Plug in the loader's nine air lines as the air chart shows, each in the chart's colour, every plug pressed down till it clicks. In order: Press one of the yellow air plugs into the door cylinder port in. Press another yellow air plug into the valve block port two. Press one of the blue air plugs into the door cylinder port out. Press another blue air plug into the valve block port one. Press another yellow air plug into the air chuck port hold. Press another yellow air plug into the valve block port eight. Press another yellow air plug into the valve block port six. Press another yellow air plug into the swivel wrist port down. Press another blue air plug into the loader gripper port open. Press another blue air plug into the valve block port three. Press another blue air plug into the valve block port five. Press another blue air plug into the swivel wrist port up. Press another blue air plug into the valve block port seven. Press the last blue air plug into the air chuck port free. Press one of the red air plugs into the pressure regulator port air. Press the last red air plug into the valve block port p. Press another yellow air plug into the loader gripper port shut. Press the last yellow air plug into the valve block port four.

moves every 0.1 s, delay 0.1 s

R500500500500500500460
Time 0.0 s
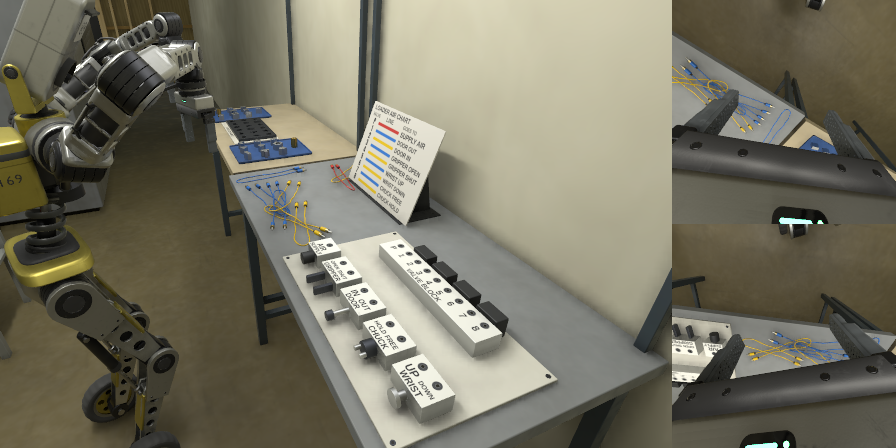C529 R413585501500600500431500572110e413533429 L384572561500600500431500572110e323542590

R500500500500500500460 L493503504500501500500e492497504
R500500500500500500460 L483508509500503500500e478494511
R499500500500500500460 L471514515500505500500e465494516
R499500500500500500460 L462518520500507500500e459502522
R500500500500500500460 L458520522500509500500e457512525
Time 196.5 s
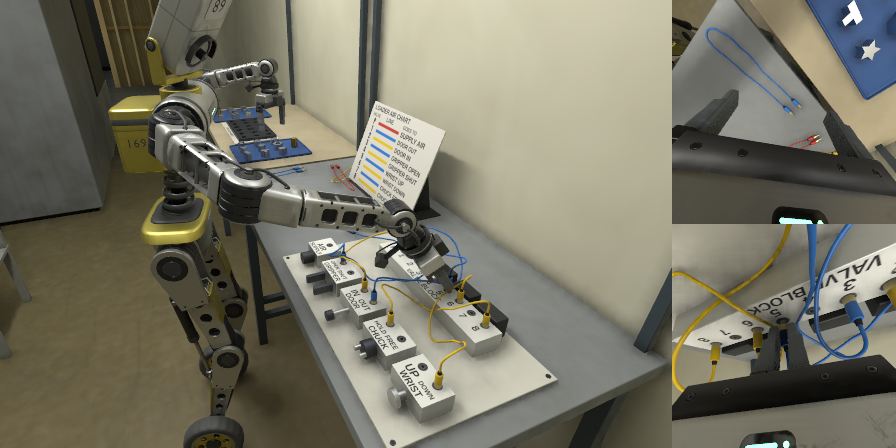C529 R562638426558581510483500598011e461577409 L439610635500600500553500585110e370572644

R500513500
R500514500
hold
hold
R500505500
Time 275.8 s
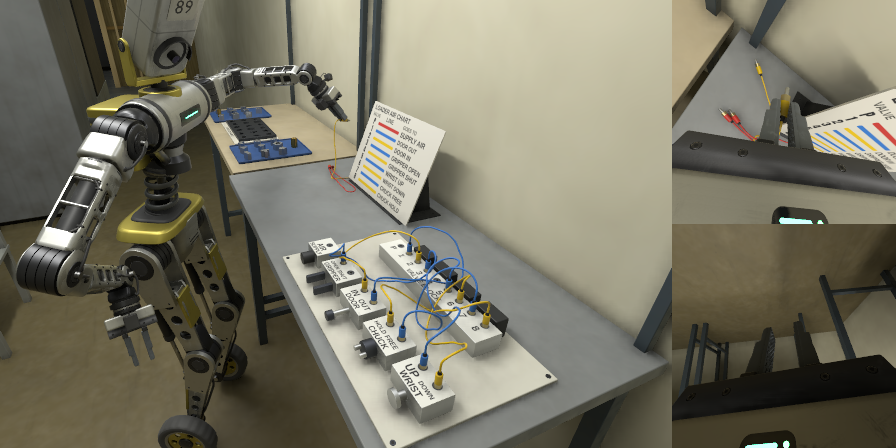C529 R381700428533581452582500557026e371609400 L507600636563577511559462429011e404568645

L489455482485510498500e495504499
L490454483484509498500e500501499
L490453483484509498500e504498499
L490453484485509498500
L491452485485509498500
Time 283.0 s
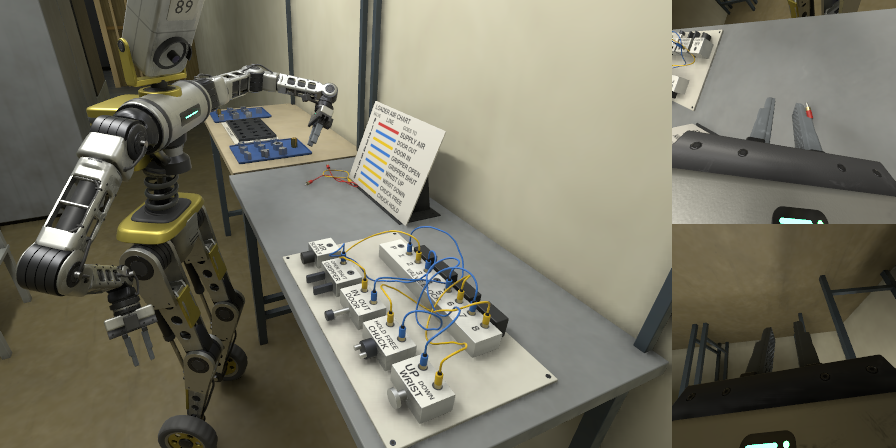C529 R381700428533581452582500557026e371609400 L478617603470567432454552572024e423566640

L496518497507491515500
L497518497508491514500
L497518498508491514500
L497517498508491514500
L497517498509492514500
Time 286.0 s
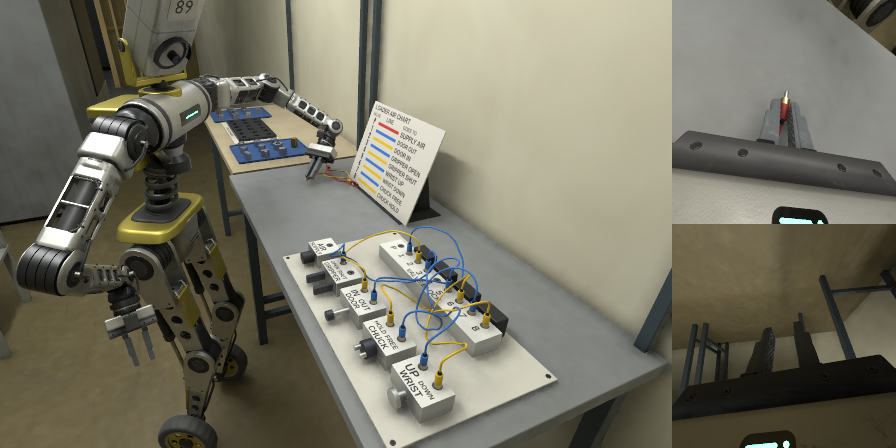C529 R381700428533581452582500557026e371609400 L475645600458567439418500557011e436573633

L502484502
hold
hold
hold
L503487499501500496500
L507472498501499492500
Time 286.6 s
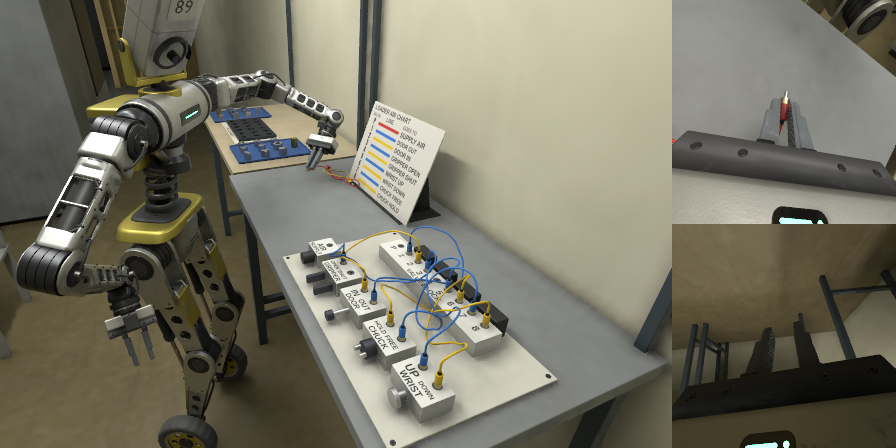C529 R381700428533581452582500557026e371609400 L476639601458567438418500557011e434571635

L509459497502498487500
L510452497502498484500
L511448497503499483500
L510448497503499484500
L509448497504499483500
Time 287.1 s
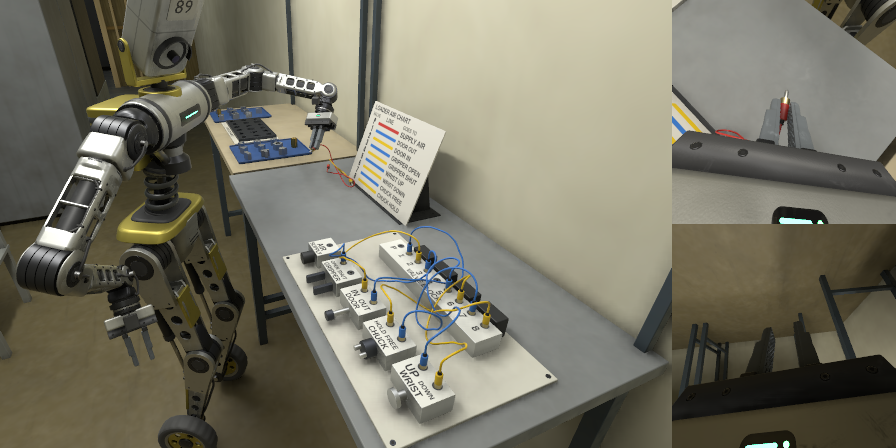C529 R381700428533581452582500557026e371609400 L481616599478577441419519555011e422566641

L509447497504499483500
L509447497504499483500
L508447497505499483500
L507447497506499484500
L507446497506500484500
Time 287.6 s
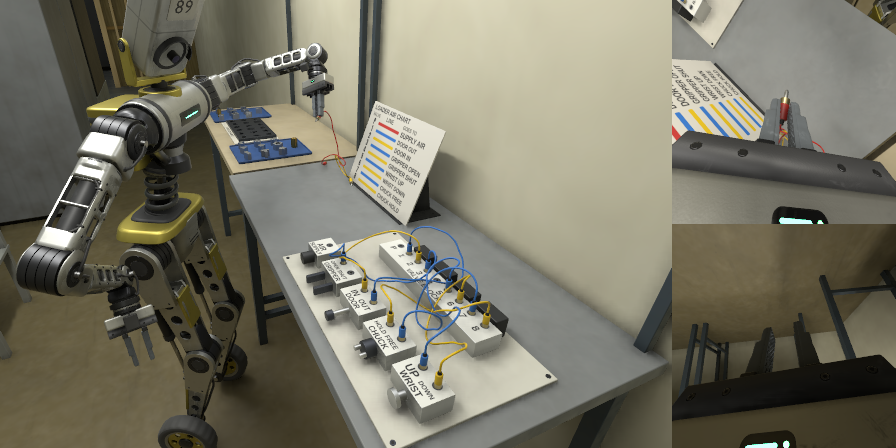C529 R381700428533581452582500557026e371609400 L486587598506585448427539556011e416563642

L507446497507500483500e504486497
L506446498507499483500
L504445498508499484500
L504445499508499484500
L504445499509499484500
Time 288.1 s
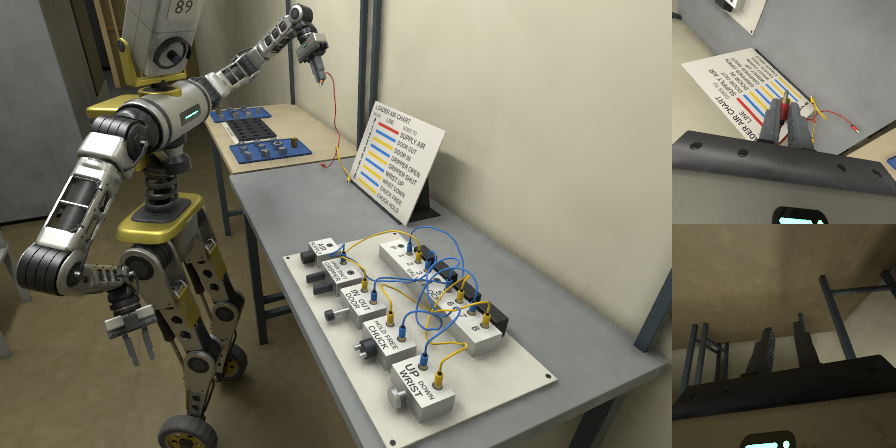C529 R381700428533581452582500557026e371609400 L489557597533585459441552561011e419556641

L503447499509499485500
L502452499509499486500
L502460499508499488500e504479492
L502470500505499492500
L501478500503500495500
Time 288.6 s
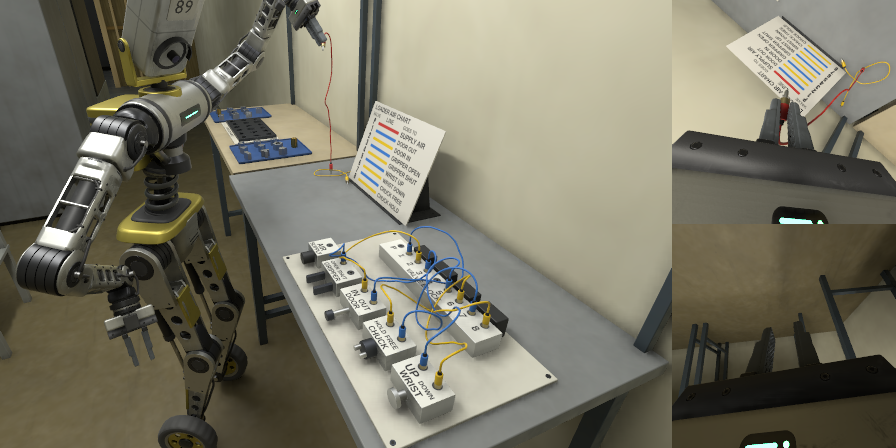C529 R381700428533581452582500557026e371609400 L490530596556579474454556569011e424544636

L501489500
L500497500501500499500
L500500500
hold
hold
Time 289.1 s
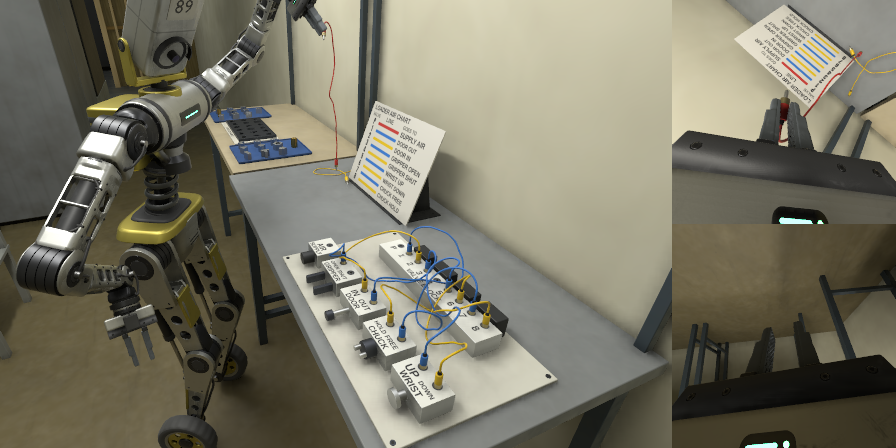C529 R381700428533581452582500557026e371609400 L491524596560577476457555571011e425541634

hold
hold
hold
hold
hold
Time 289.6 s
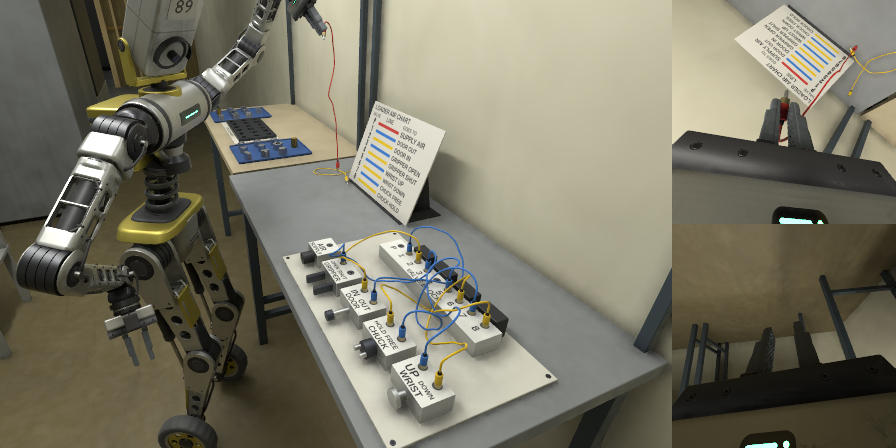C529 R381700428533581452582500557026e371609400 L491524596560577476457555571011e425541634

hold
hold
hold
hold
hold
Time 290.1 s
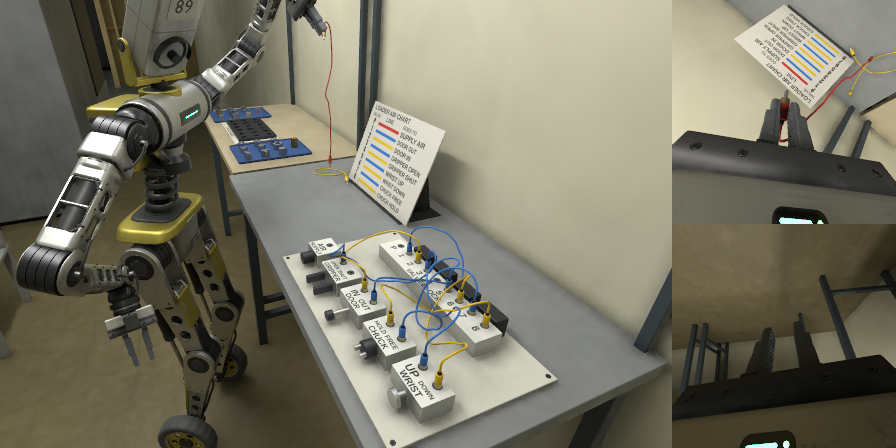C529 R381700428533581452582500557026e371609400 L491524596560577476457555571011e425541634

hold
hold
hold
hold
hold
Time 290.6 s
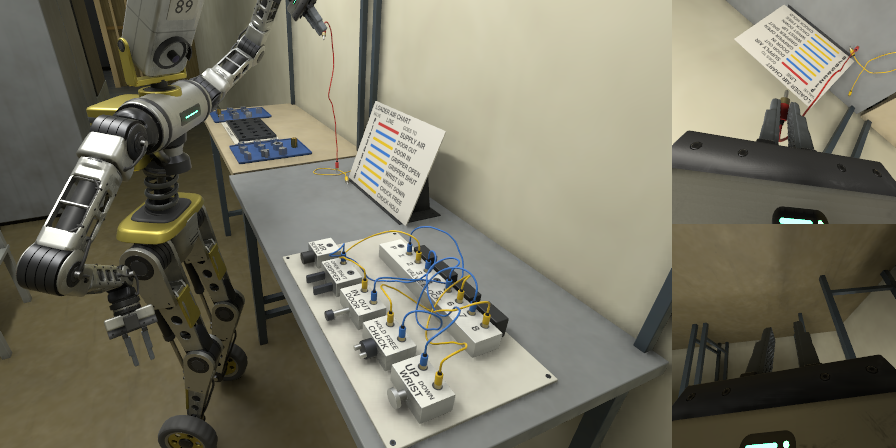C529 R381700428533581452582500557026e371609400 L491524596560577476457555571011e425541634

hold
hold
hold
hold
hold
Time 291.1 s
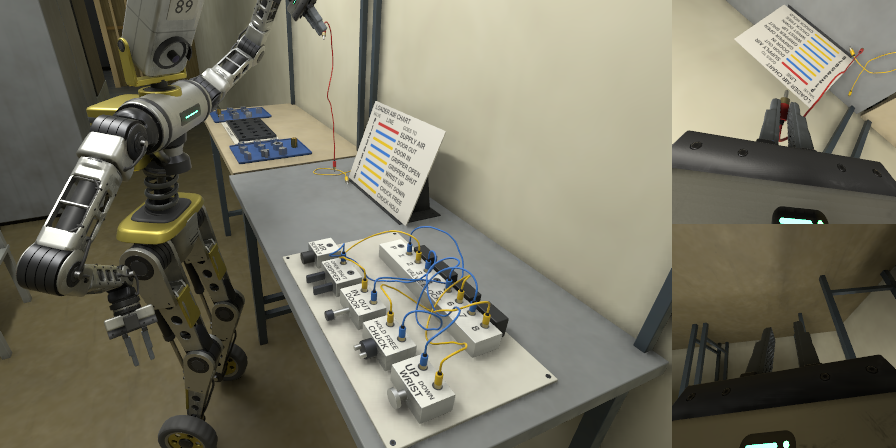C529 R381700428533581452582500557026e371609400 L491524596560577476457555571011e425541634

hold
hold
hold
hold
hold
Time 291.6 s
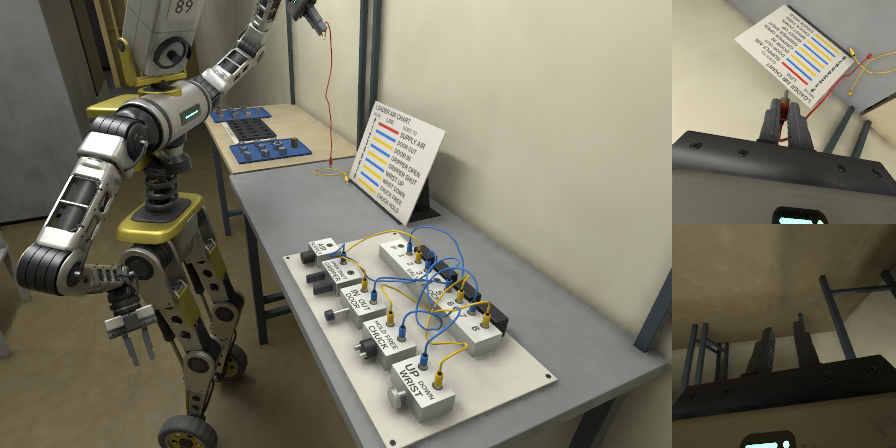C529 R381700428533581452582500557026e371609400 L491524596560577476457555571011e425541634

hold
hold
hold
hold
hold
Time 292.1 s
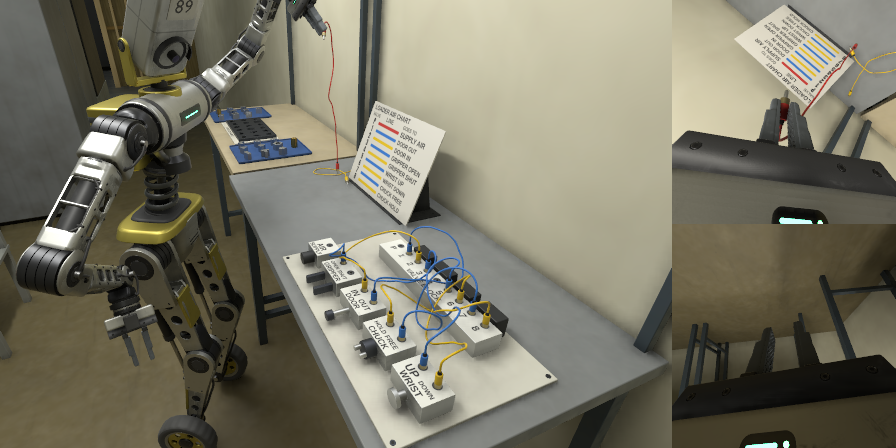C529 R381700428533581452582500557026e371609400 L491524596560577476457555571011e425541634

hold
hold
hold
hold
hold
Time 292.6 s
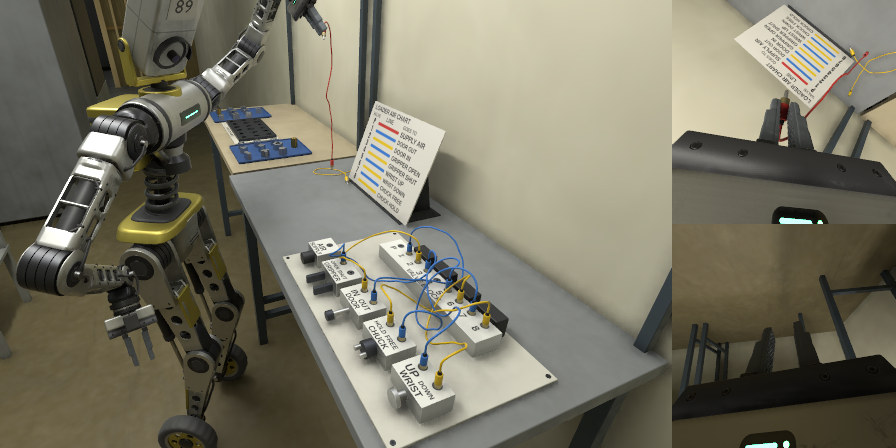C529 R381700428533581452582500557026e371609400 L491524596560577476457555571011e425541634

hold
hold
hold
hold
hold
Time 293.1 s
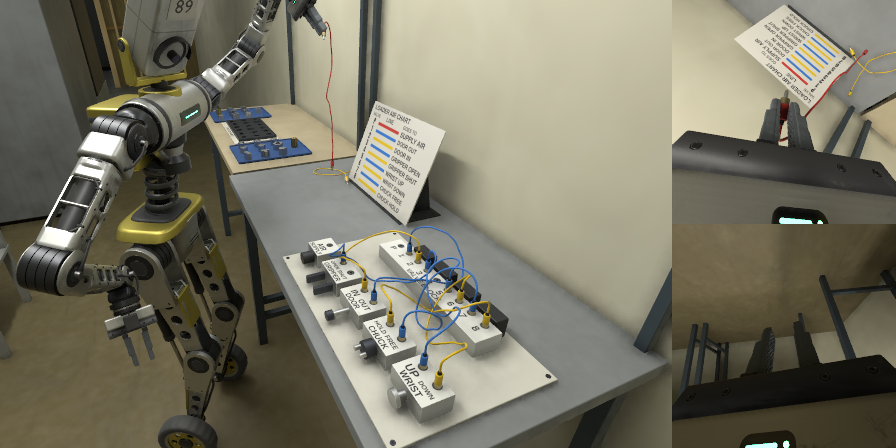C529 R381700428533581452582500557026e371609400 L491524596560577476457555571011e425541634

hold
hold
hold
hold
hold
